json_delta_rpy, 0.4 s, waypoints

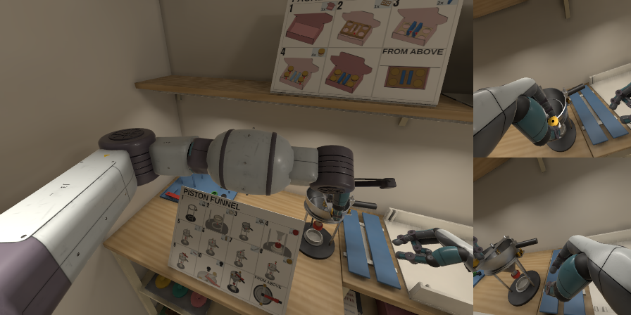R 518 -446 175, 27 71 -65, 93 -36 0, 10, tips 21 37 153, 23 80 154, 8 54 93. L 569 -249 267, -4 -25 -97, -98 19 -1, 12, tips 21 -33 153, 24 -75 156, 8 -54 93. Base. Camera 139 9 695, 85 9 -52, 10 -99 0

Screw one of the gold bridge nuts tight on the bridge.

{"right": {"position": {"x": -0.4, "y": -0.2, "z": -0.1}, "thumb": {"thumb_x": 0.1, "thumb_y": -0.2, "thumb_z": 0.0}, "index": {"index_x": -0.2, "index_y": -0.1, "index_z": -0.1}, "middle": {"middle_x": -0.1, "middle_y": 0.1, "middle_z": 0.2}}, "left": {"position": {"x": -0.3, "y": -1.0, "z": 0.3}, "rotation": {"roll": 0.1, "pitch": 0.0, "yaw": -12.6}, "grip": 0.00, "thumb": {"thumb_x": 2.0, "thumb_y": -13.0, "thumb_z": -3.0}, "index": {"index_x": 2.2, "index_y": 12.3, "index_z": -5.0}, "middle": {"middle_x": 0.8, "middle_y": 0.1, "middle_z": -6.4}}, "base": {"forward": 0.0, "left": -0.1, "turn_left": 0.0}}
